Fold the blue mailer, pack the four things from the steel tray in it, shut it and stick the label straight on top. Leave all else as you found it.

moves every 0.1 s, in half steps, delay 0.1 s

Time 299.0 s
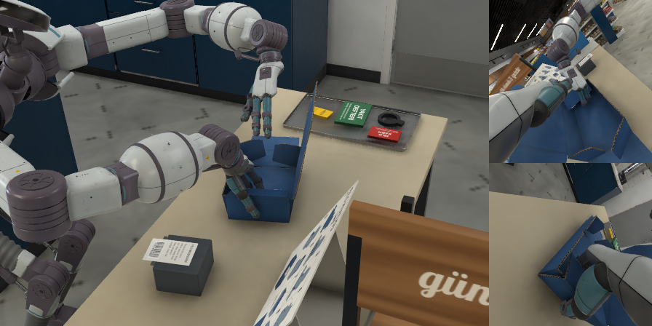C535 R492767581540588474511524597054t521521653i530594654m506596654e387696496 L504735632518596480517517597035t572372592i538323619m506310626e432703752

Rt500503500
Ri501502501
L500500500
hold
R500504500
Rt500503499i501503500 L500500500
Ri501503501
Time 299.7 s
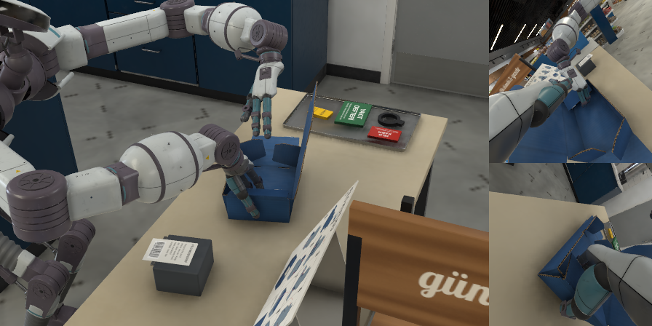C535 R492767581540588474511524596054t521521653i530595654m506596654e387696496 L504735631518596480517517597035t572372592i538323619m506310626e432703752

hold
Ri501504501 Li500501501
Lt502504504i496510511m500509509
Lt501518512i489545533m499551528
Lt492535517i487585537m500610513
Ri501505501 Lt476549511i493601521m502617466
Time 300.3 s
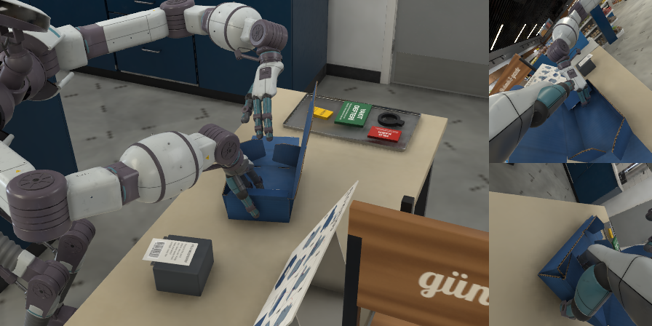C535 R492767581540588474511524596054t521521653i530594654m506596654e387696496 L504735631518596480517517597016t572383601i530349643m506343649e432703752

Lt461555496i499568504m503578443
Rt500501501 Lt470539494i501531496
Lt482522496
Ri501506501 Lt491504495i501504499m500501493
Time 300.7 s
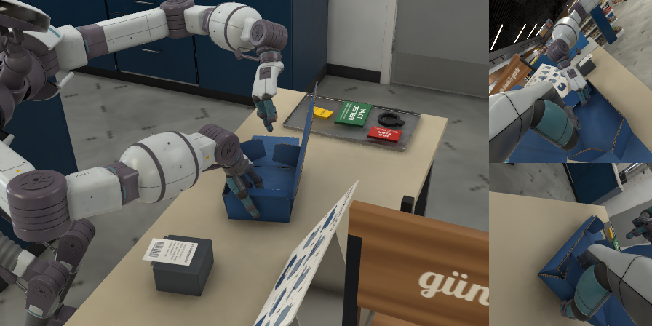C535 R492767581540588473511524596055t521520653i530595654m506596654e388696496 L504735631518596480517517597000t539443606i525435655m508445599e432703752

L502502492t497501497i501504499m500500495
L508510460496498502500t498501498i500504499
L514518426492496504500t498500498
Rt500504500 L519524404492496504500t498499497e532514440
